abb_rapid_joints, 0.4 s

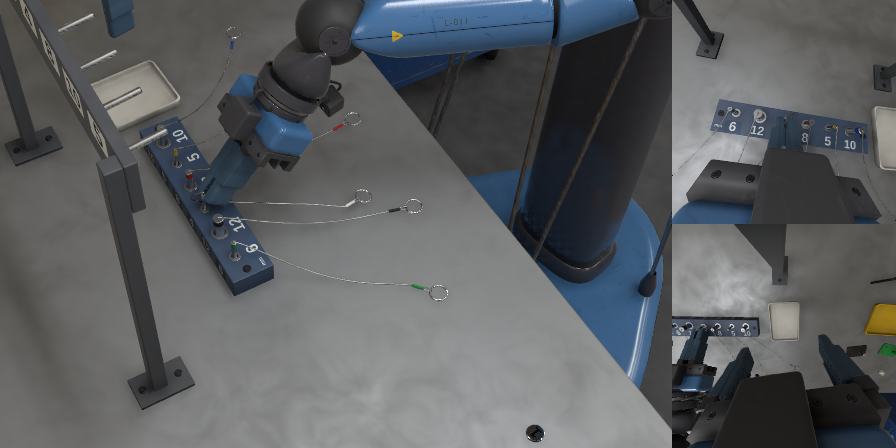R joints 6 20 94 0 -114 -6, 541 -267 177, 0 0 -100, 0 -100 0, 94. L joints -37 9 76 -21 -51 34, 545 -59 49, 62 -12 -77, -20 -98 -1, 3. Torso joints 832. Camera 957 575 1000, -40 -44 -80, -75 66 2
T_ROB_R: MoveAbsJ [6.3,19.9,93.8,0.0,-113.7,-6.3], vmax, fine, tool0;
T_ROB_R: g_MoveTo 94.0;
T_ROB_L: MoveAbsJ [-37.2,9.4,76.0,-21.3,-51.0,33.6], vmax, fine, tool0;
T_ROB_L: g_MoveTo 3.0;
Set_torso [831.5];

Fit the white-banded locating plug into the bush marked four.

T_ROB_R: MoveAbsJ [6.3,19.9,93.7,0.0,-113.7,-6.3], vmax, fine, tool0;
T_ROB_L: MoveAbsJ [-37.2,9.6,75.1,-21.4,-50.4,33.9], vmax, fine, tool0;
T_ROB_L: g_MoveTo 0.0;
